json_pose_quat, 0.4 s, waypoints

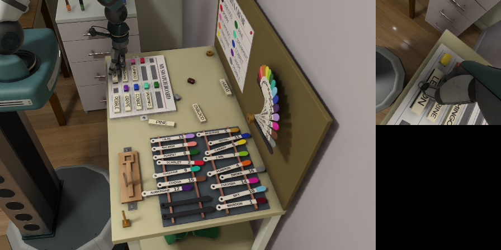R 314 222 826, -5 -60 -80, 6 80 -60, 0, tips 51 50 116, 20 45 119, 5 40 64. Base. Camera 444 -781 1633, 9 66 -75, 99 -12 2
{"arm": {"position": [0.314, 0.222, 0.826], "rotation": [0.013, -0.036, -0.947, 0.318], "gripper": 0.000, "thumb": [0.051, 0.050, 0.116], "index": [0.020, 0.045, 0.119], "middle": [0.005, 0.040, 0.064]}, "base": [0.000, 0.000, 0.000]}

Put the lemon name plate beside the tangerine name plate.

{"arm": {"position": [0.314, 0.221, 0.819], "rotation": [0.014, -0.040, -0.947, 0.318], "thumb": [0.045, 0.050, 0.118]}}
